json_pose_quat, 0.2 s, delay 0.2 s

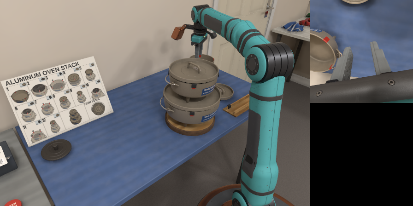R 506 -540 213, -1 -8 -100, 9 99 -8, 33. Camera 154 708 762, 37 -74 -57, -90 -44 -1
{"arm": {"position": [0.506, -0.540, 0.213], "rotation": [0.003, -0.045, -0.998, 0.041], "gripper": 0.033}}

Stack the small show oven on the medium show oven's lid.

{"arm": {"position": [0.530, -0.642, 0.149], "rotation": [0.001, 0.018, -0.998, 0.060]}}
